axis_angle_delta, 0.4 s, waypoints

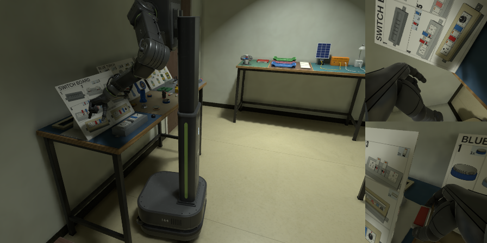R 333 -111 137, 0 59 -81, 100 -3 -2, 27, tips 12 11 104, 12 64 105, 5 38 53, -8 36 47, -18 35 43. L 262 378 138, 9 50 -86, -98 18 0, 43, tips 12 -1 104, 13 -77 105, 6 -37 62, -8 -34 55, -18 -33 50. Base. Camera -351 1301 567, 19 -90 -40, -98 -21 -1

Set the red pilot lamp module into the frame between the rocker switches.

right position: -9.5 3.9 -2.1; rotation: 0.32 -0.15 -0.94 7.0; gripper: 1.2; thumb: 0.2 2.0 -0.3; index: 0.3 -2.0 -0.4; middle: 0.0 0.0 0.0; ring: 0.0 0.0 0.0; little: 0.0 -0.1 0.1
left position: 0.0 0.0 0.0; gripper: 4.3; thumb: 0.0 0.0 0.0; index: 0.0 0.0 0.0; middle: 0.0 0.0 -0.1; ring: 0.0 0.0 0.0; little: 0.0 -0.1 -0.1
base: 0.0 0.0 0.0
